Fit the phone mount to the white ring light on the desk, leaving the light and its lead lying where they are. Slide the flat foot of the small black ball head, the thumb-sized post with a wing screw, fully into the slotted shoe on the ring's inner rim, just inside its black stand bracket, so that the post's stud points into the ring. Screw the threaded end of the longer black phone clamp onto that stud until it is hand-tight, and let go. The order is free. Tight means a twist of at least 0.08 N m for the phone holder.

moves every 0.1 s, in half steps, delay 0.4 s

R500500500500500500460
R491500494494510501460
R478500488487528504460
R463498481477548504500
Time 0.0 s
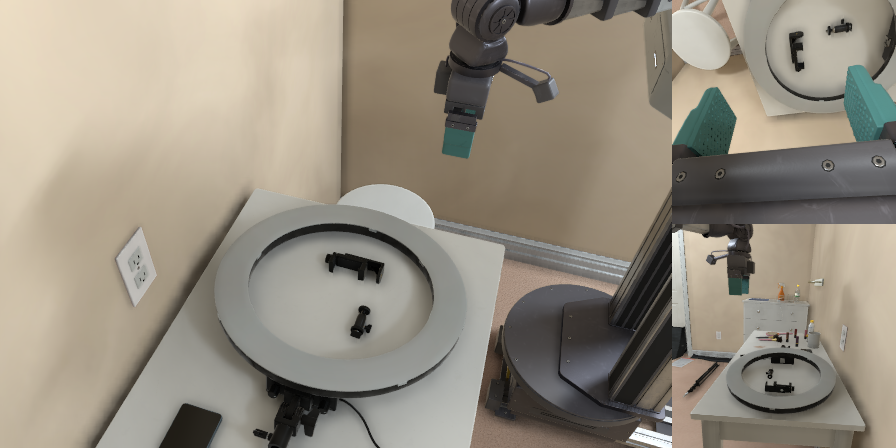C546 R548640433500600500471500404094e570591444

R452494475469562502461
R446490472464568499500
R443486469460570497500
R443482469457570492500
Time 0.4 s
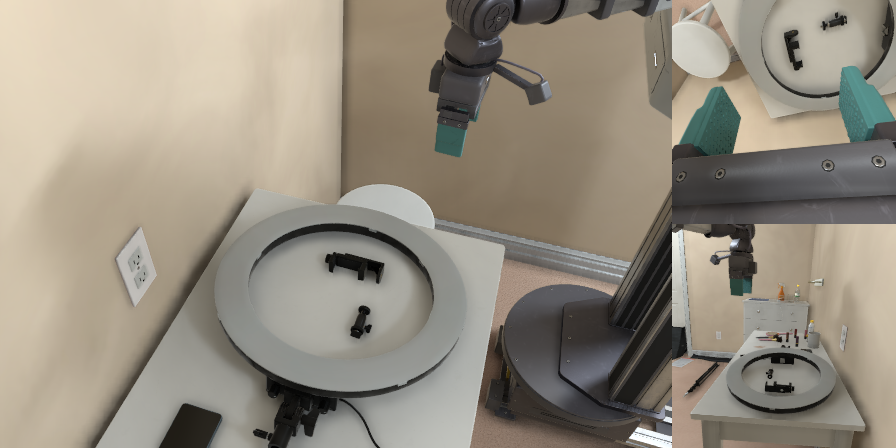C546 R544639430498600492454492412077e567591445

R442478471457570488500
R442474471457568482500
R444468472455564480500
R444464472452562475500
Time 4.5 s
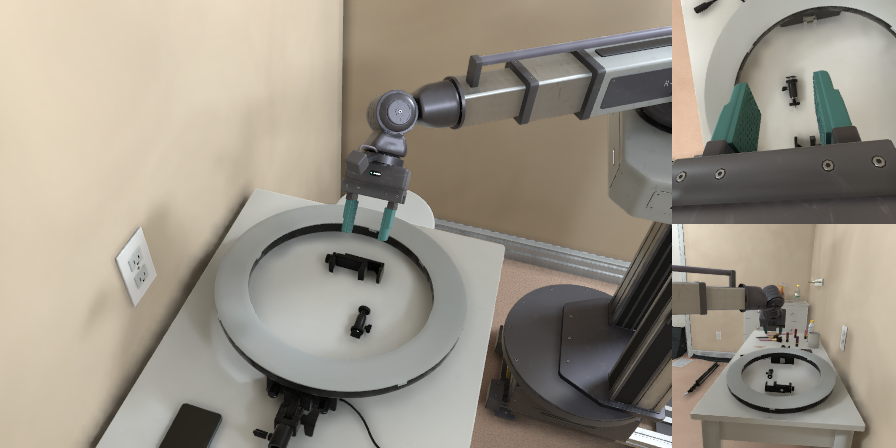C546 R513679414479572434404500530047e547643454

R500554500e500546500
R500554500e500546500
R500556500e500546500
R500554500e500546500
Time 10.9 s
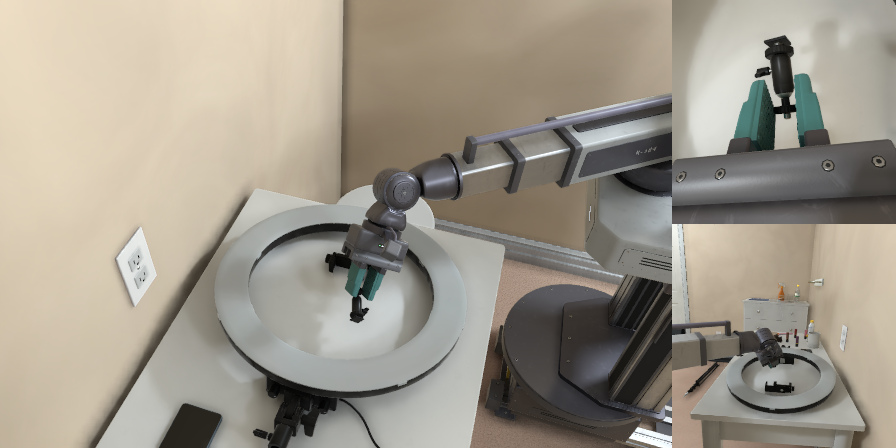C546 R511713414465575443418446480020e552677449

R484496499561440556500
R484494499563440554500
R486492501568442553500
R486490501568446549500
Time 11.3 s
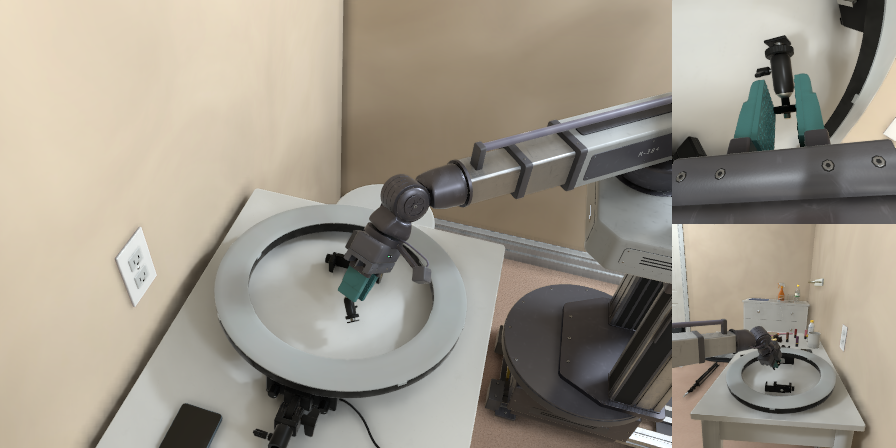C546 R507713414451575456466437430020e554677444

R490492500556458537500
R492492501536472523500
R496496499518486511500
hold
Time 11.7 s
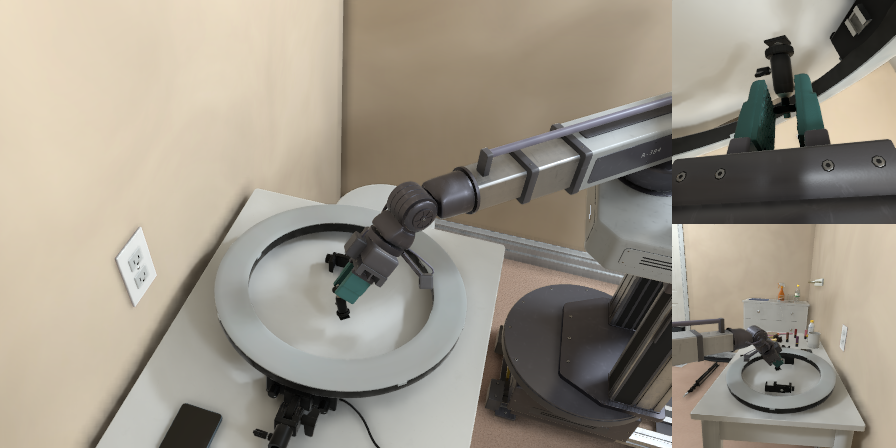C546 R504712414439572467521474406020e557677440

hold
R500500500500500500500
hold
R500504500
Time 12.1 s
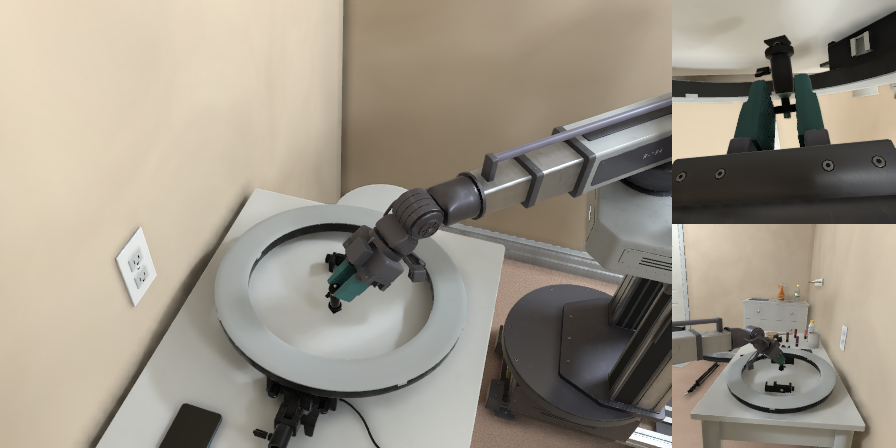C546 R503711414434570472540501408020e557677438

R500516500e500518502
R500532500e500532502
R500542500e500542500
R500538500e500538500
R500524500e500524500
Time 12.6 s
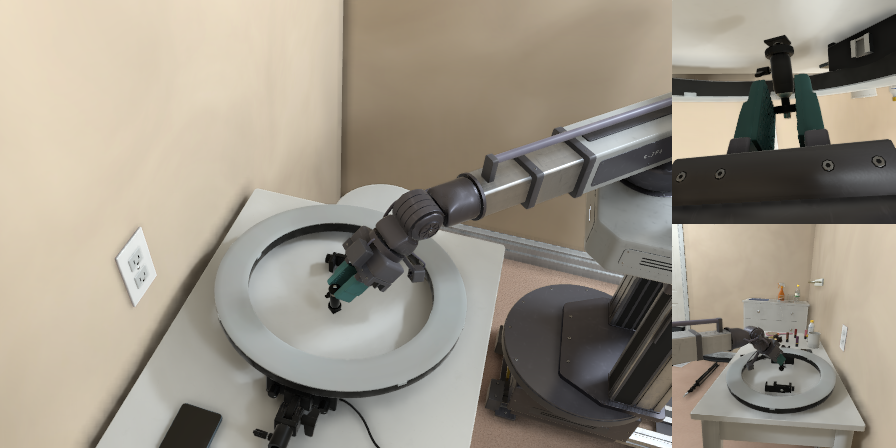C546 R503712414434570472540501408020e557678438

hold
hold
R500502500500500498529
hold
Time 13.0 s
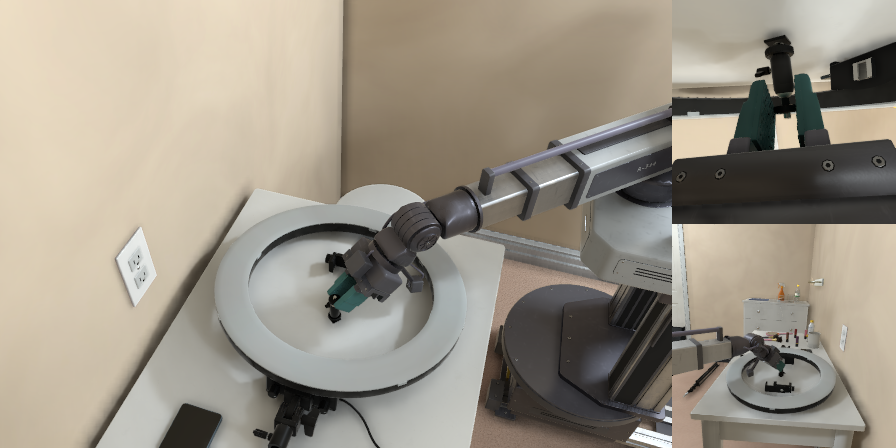C546 R503719414433569472540501408020e557685438

hold
hold
hold
hold
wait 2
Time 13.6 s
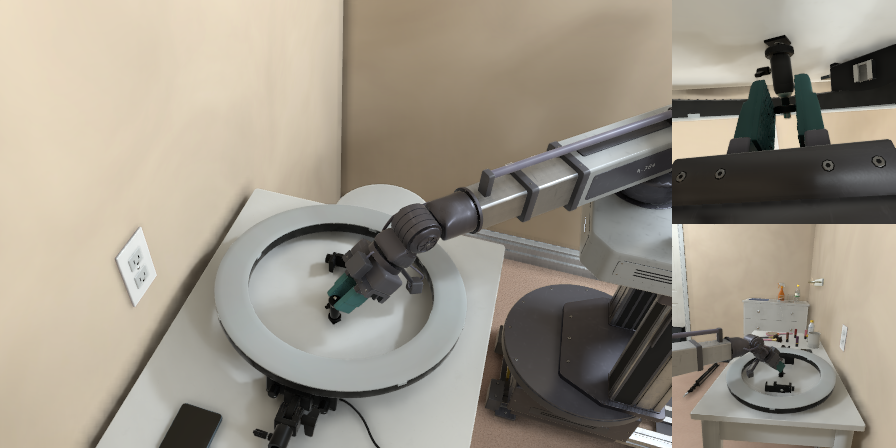C546 R503719414434569472540501408027e557686438

hold
hold
R500498500
R500490500e500488500
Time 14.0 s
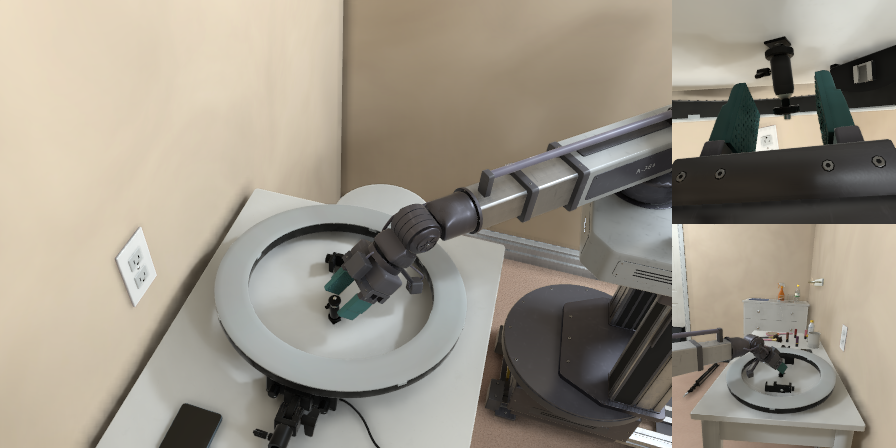C546 R503719414434569472540501408049e557685438

R500474500e500472500
R500456500e502460500
R500444500e504452501
R500442500e506452503
R500444500e504454501
R500454500e500454500
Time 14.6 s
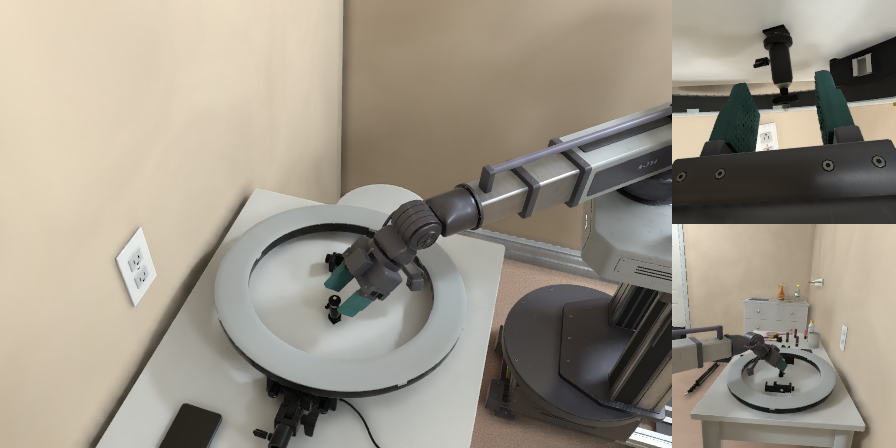C546 R503715414434569472540501408049e557681438

R500470500e496466499
hold
hold
hold
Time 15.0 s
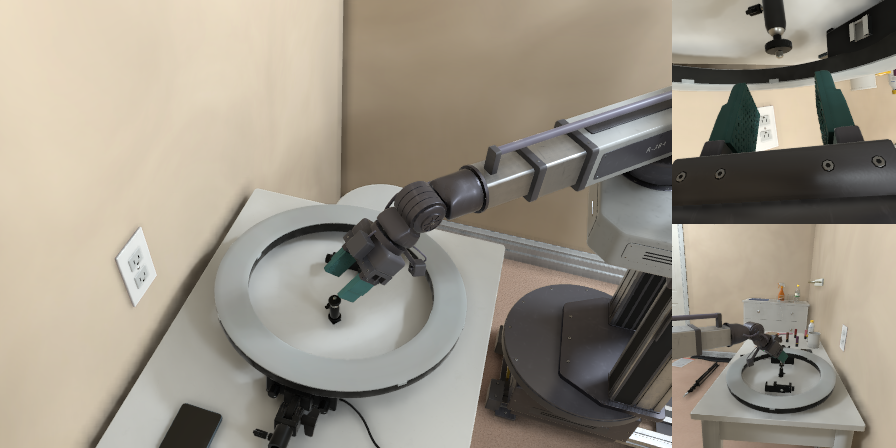C546 R503704414433569472540501408049e558671438

R503510509515484497493
R505520519532468494500
R505530527544450492500
R506532534551440489500
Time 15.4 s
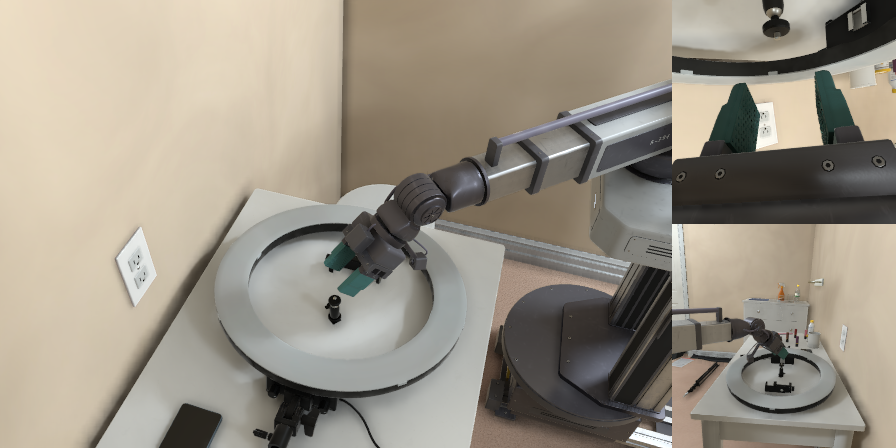C546 R503703414434569472540501408049e557669438

R508534536551430487500
R508532536549428487500
R507528538546424484500
R510526536540422483500
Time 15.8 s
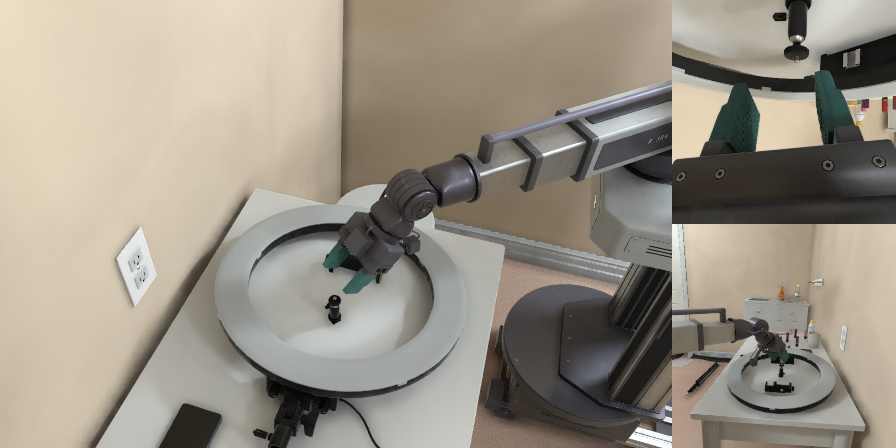C546 R504708419446580474567522429044e553669442

R510522536533420484500
R508518536528420483500
R507514538524418482500
R507510538520414479500
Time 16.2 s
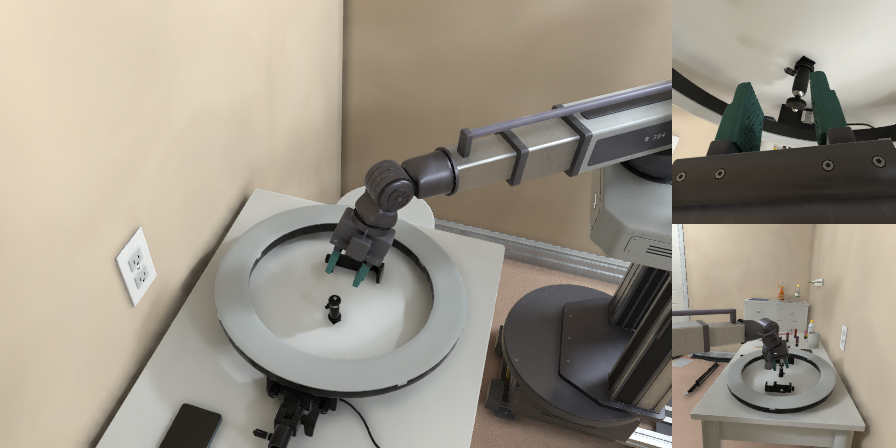C546 R505714426469593479594528483042e544669446

R510506536514414478500
R510502536510414477500
R509498538504414476500
R508494536500418478500
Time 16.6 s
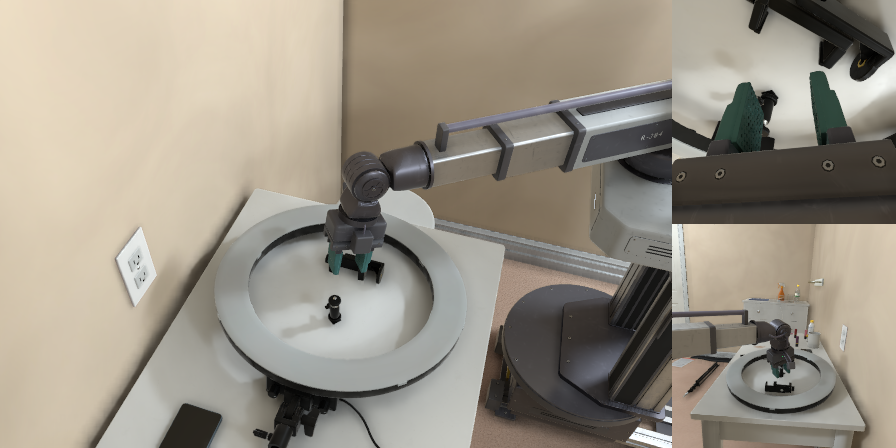C546 R507717434492598484589514542042e535669449

R505494527495436481500
R505494519496456487500
R502498511497478493500
hold
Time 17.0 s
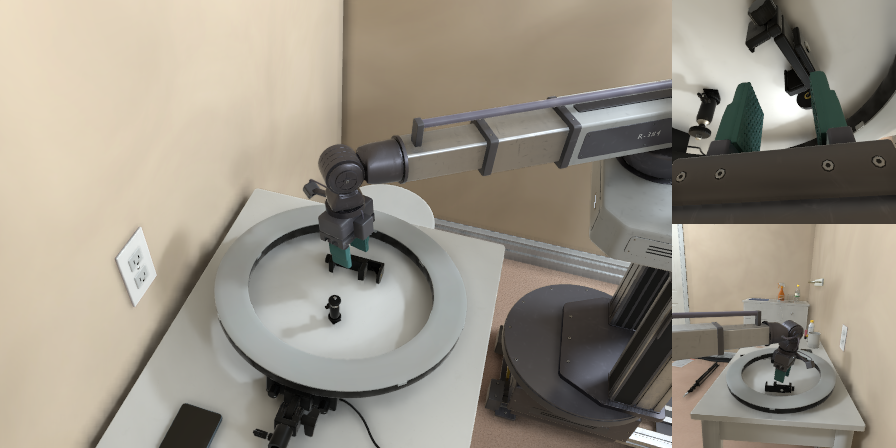C546 R509717442516598490550501587042e525669453

R500500500500500498500
hold
hold
R500504500
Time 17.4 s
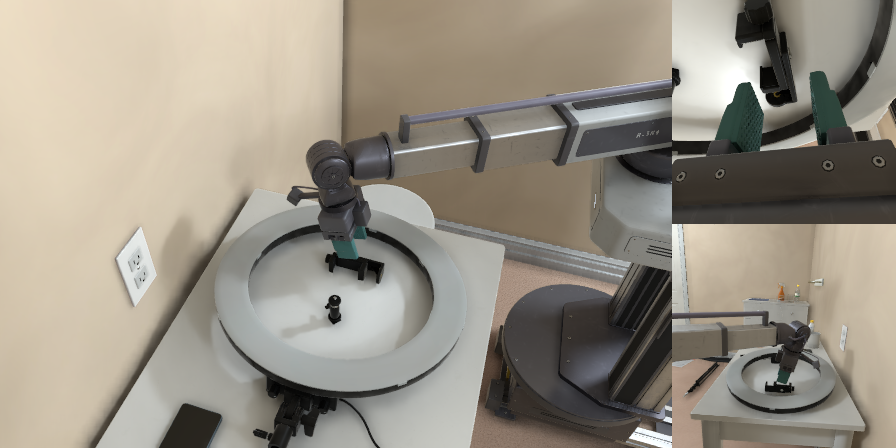C546 R510716444524597492531500595042e522669454

R500518500e500518500
R500536500e500534500
R500548500e502546498
R500552500e502548498
R500544500e500544500
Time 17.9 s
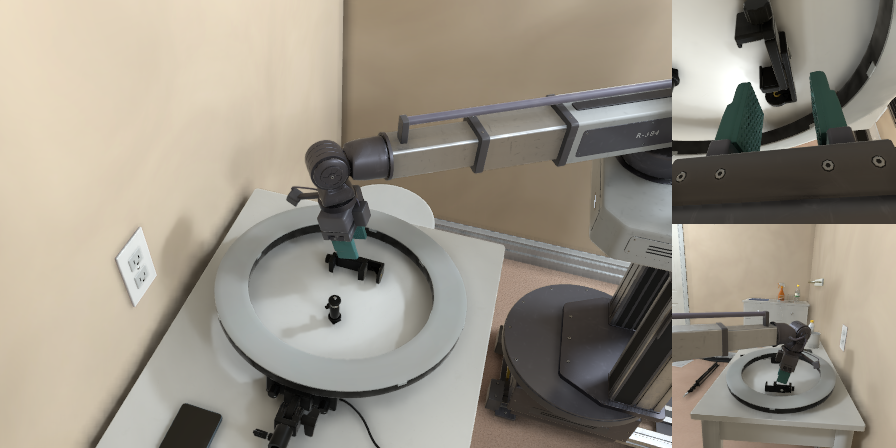C546 R510716444525597492532500595042e522670454

R500530500e500530500
hold
hold
hold
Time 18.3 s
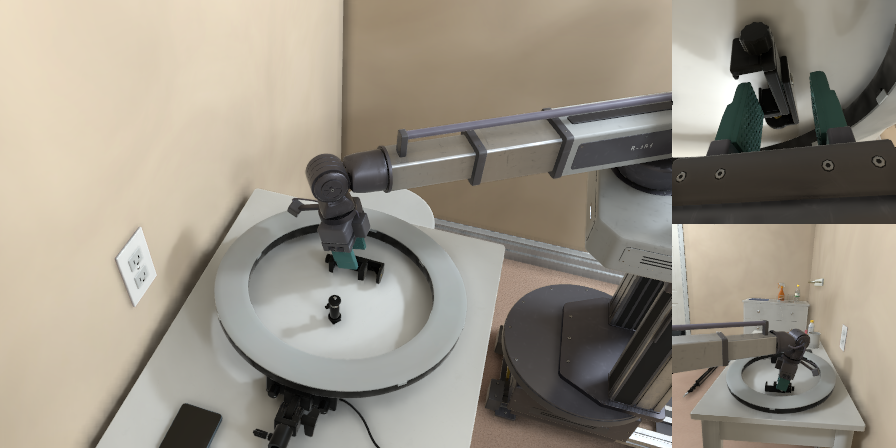C546 R510726444525597492532500595042e522680454

hold
R498500500500500500460
R500500500500500500460
R500500500500500500460
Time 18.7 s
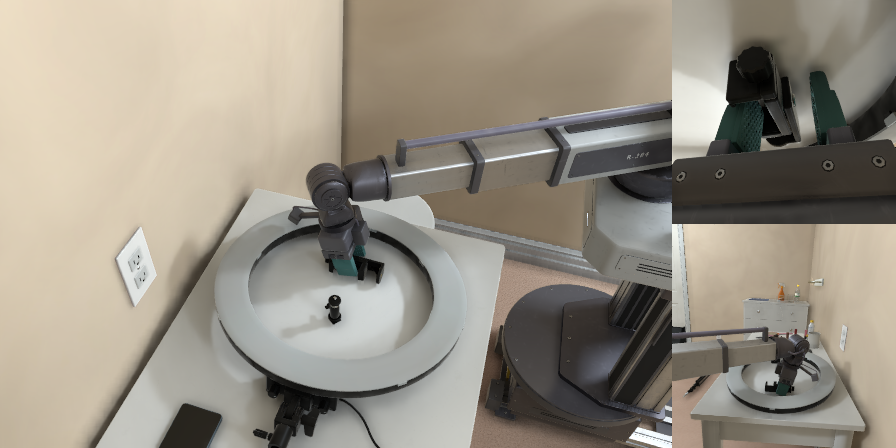C546 R510728444525597492532500595042e522681454

R500500500500500500460
hold
hold
hold
hold
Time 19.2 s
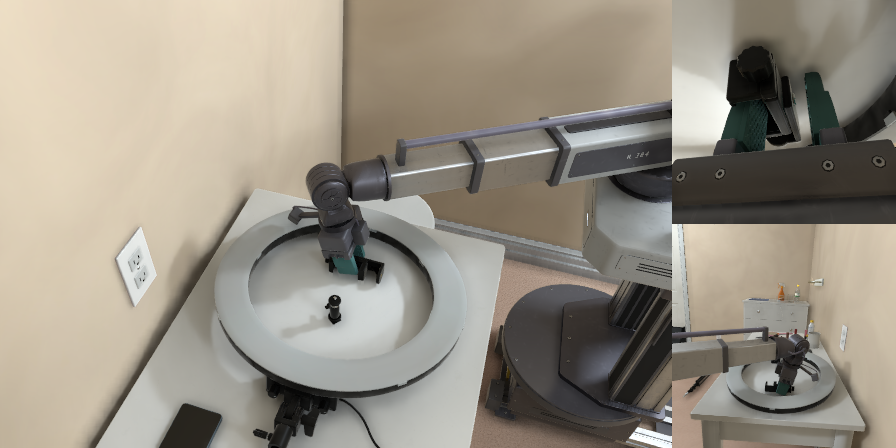C546 R510728444525597492532500595026e522681454

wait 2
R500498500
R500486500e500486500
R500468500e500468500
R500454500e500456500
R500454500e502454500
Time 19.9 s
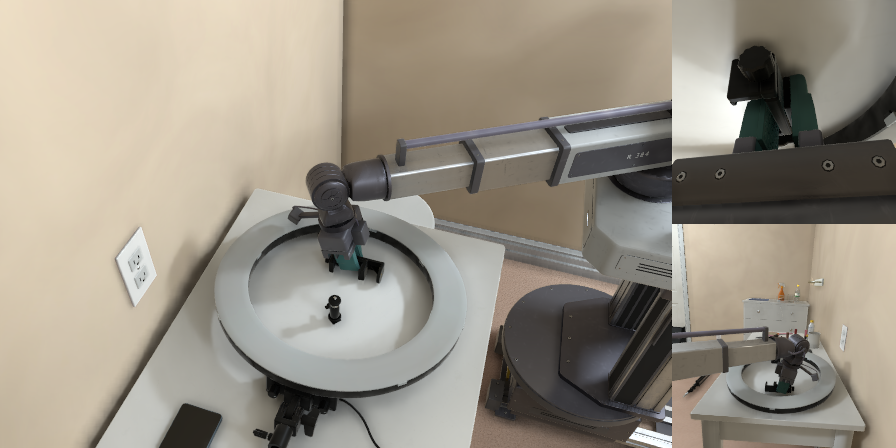C546 R510728444525597492532500595014e522681454

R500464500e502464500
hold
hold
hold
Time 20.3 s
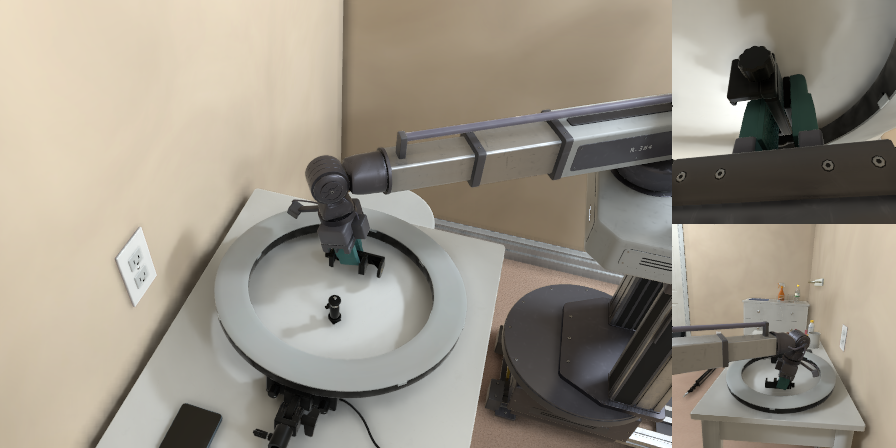C546 R510722444525597492532500595015e522673454

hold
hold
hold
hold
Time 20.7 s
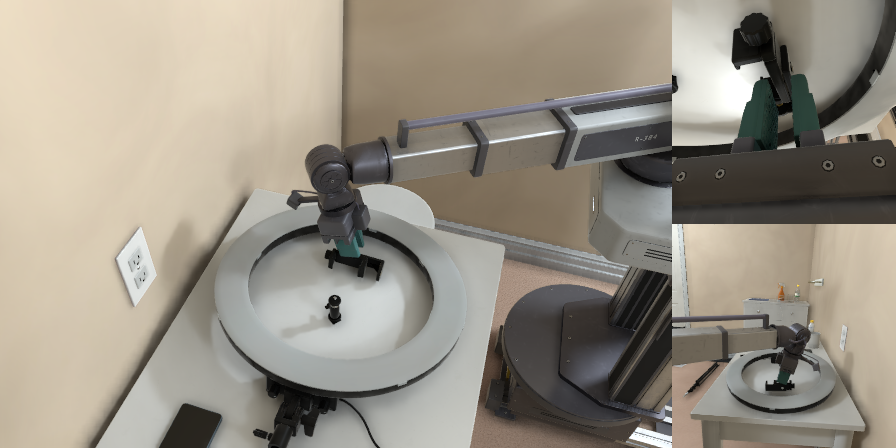C546 R510718444525597492532500595013e522671454

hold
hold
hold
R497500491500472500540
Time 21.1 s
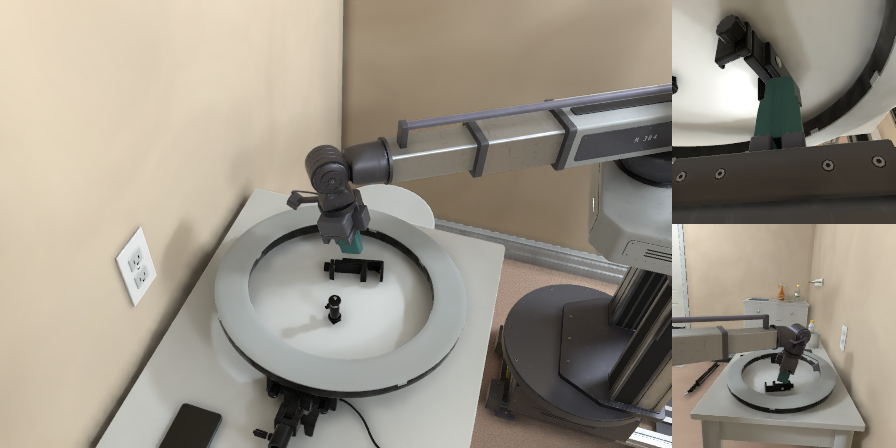C546 R510718444525597492532500595000e522671454

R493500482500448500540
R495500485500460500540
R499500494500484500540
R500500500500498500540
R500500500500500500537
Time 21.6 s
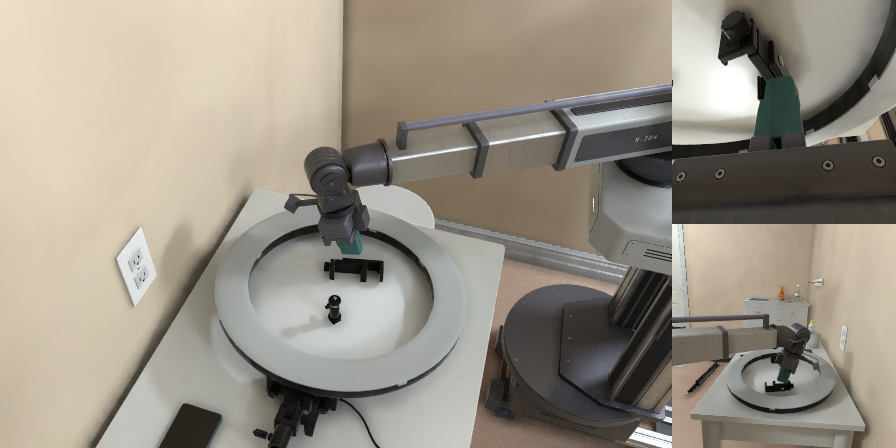C546 R509718442526597496514500599000e520671451

R500500500
hold
hold
hold
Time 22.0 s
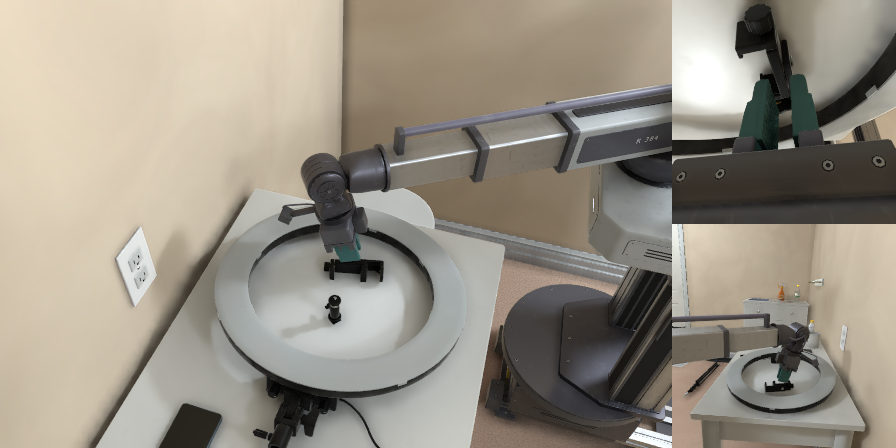C546 R509718442526597498507500600024e520671449

hold
R500510500e500510500
R500526500e500526500
R500542500e500540500
R500546500e500546500
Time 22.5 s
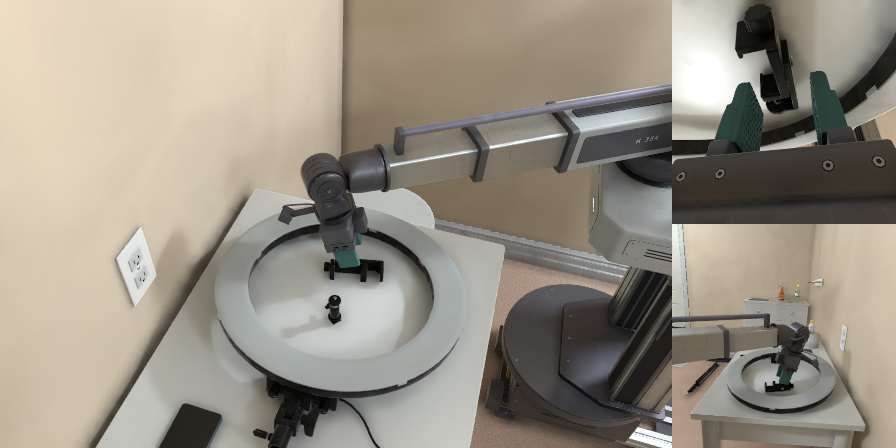C546 R509718442526597498507500600043e520671449

R500540500e500540500
R500522500e500522500
hold
hold
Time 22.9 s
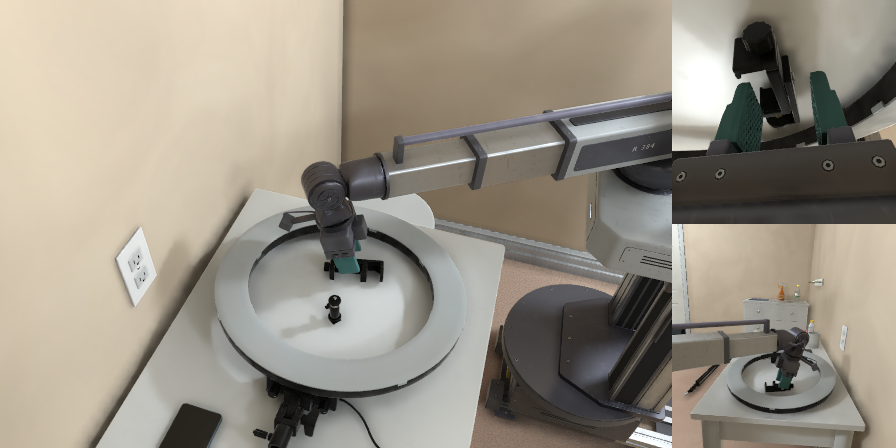C546 R509725442526597498507500600043e520678449

hold
hold
R500500500500500500460
R500500500500500500460
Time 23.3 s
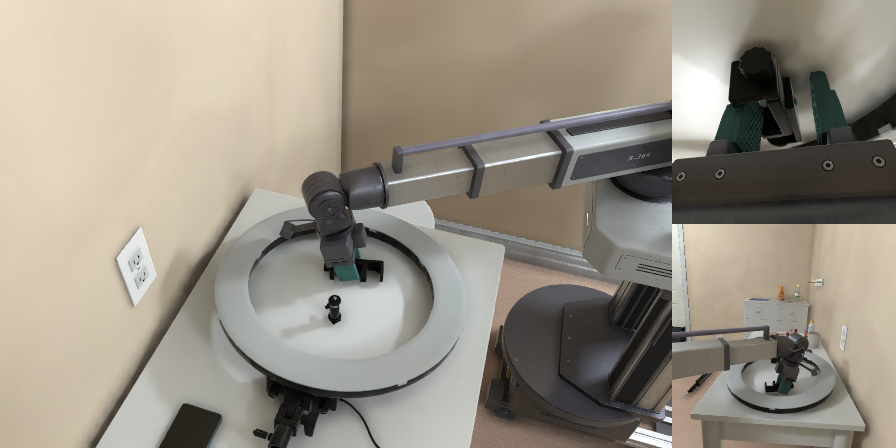C546 R509728442526597498507500600043e520681449

R500500500500500500460
hold
R500500500500500500461
hold
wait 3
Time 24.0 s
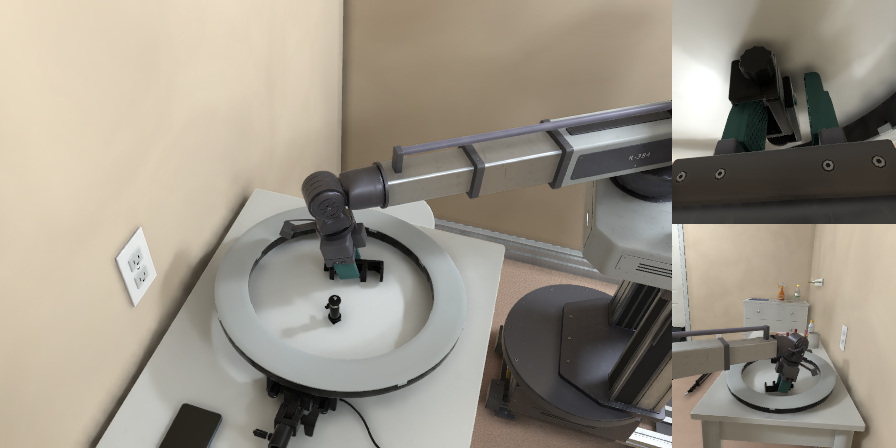C546 R509728442526597498507500600026e520681449

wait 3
R500498500
R500488500e500488500
R500470500e500470500
R500454500e498458500
R500450500e498452500
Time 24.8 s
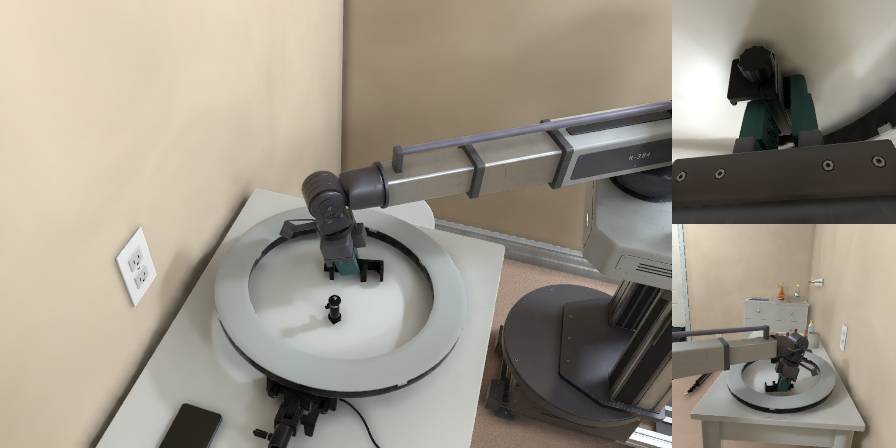C546 R509728442526597498507500600014e520681449

R500456500e500456500
R500472500e500472500
hold
hold
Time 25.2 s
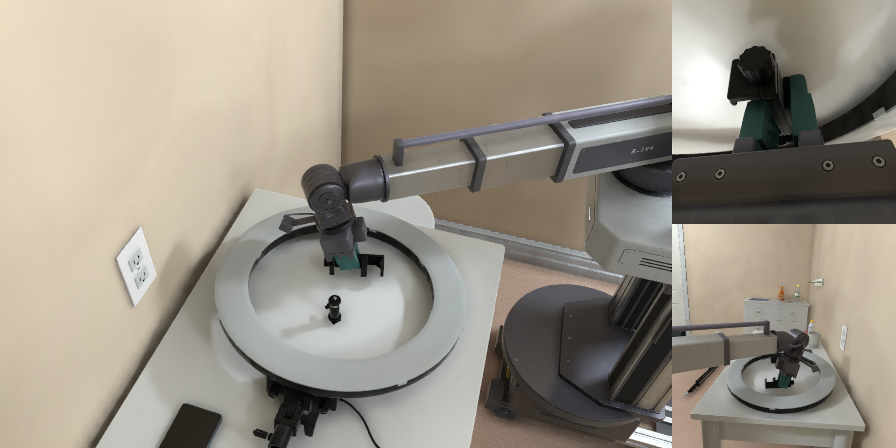C546 R509722442526597498507500600014e520673449

hold
hold
R494504499500500512500
R489508496500498524500
